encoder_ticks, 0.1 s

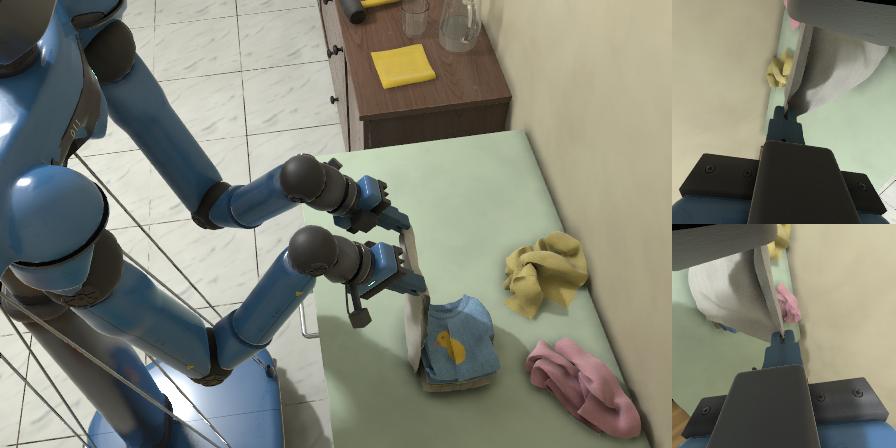R joints -7 11 136 -4 -100 -84, 554 -170 1143, 73 3 -68, 68 -2 73, 4. L joints -39 21 119 -27 -99 -64, 553 -39 1143, 73 -2 -68, -68 -3 -73, 2. Torso joints 735. Base. Camera 391 -765 2172, 4 58 -81, 99 -13 -5
1963,2175,3590,2002,915,1088,4,1603,2289,3406,1744,923,1317,2,735,0,0,2048

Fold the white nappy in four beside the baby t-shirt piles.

1961,2138,3604,2002,919,1092,0,1591,2260,3417,1745,919,1335,0,735,0,0,2048
